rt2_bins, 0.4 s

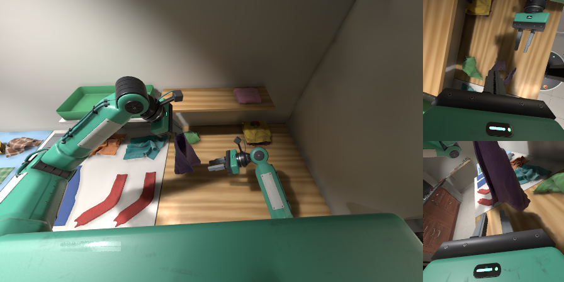R 437 -20 224, 3 93 -35, 94 -15 -32, 29. L 499 101 400, 26 -37 -89, -96 -5 -26, 3. Base. Head -3 52. Camera 130 -3 792, 62 -3 -79, -5 -100 0

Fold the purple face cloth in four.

0 130 166 118 129 129 128 189 128 128 128 128 128 128 254 128 128 128 128 128
